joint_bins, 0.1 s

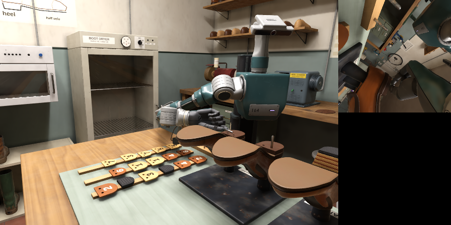R joints 141 129 -137 127 147 -63 -164, 362 -225 977, 84 55 1, -55 84 0, 0, tips 15 38 124, 16 56 126, 6 44 69, -10 41 61, -22 40 55. Torso joints 586. Base. Camera 1098 -396 1208, -97 -3 -23, -3 100 1

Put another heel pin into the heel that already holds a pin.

131 129 128 128 126 127 131 0 128 127 128 128 128 128 128 128 129 128 128 128 128 128 128 128 128 128 128
